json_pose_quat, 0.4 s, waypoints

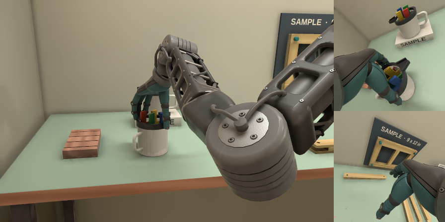R 517 83 355, 3 11 -99, 99 -17 2, 96, tips 15 -12 123, 21 106 124, 4 106 125, -13 107 122. L 249 667 93, -1 2 -100, -64 -77 -1, 94, tips 15 8 124, 21 -100 125, 4 -101 126, -13 -96 121. Base. Camera -479 508 338, 95 16 -28, 17 -99 1
{"right": {"position": [0.517, 0.083, 0.355], "rotation": [0.031, -0.763, -0.643, -0.048], "gripper": 0.096, "thumb": [0.015, -0.012, 0.123], "index": [0.021, 0.106, 0.124], "middle": [0.004, 0.106, 0.125], "ring": [-0.013, 0.107, 0.122]}, "left": {"position": [0.249, 0.667, 0.093], "rotation": [0.007, -0.940, 0.340, 0.006], "gripper": 0.094, "thumb": [0.015, 0.008, 0.124], "index": [0.021, -0.100, 0.125], "middle": [0.004, -0.101, 0.126], "ring": [-0.013, -0.096, 0.121]}, "base": [0.000, 0.000, 0.000]}

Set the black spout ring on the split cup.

{"left": {"position": [0.249, 0.667, 0.092], "rotation": [0.007, -0.940, 0.341, 0.006], "gripper": 0.096, "thumb": [0.015, 0.011, 0.123], "index": [0.021, -0.106, 0.124], "middle": [0.004, -0.103, 0.126], "ring": [-0.013, -0.106, 0.121]}}
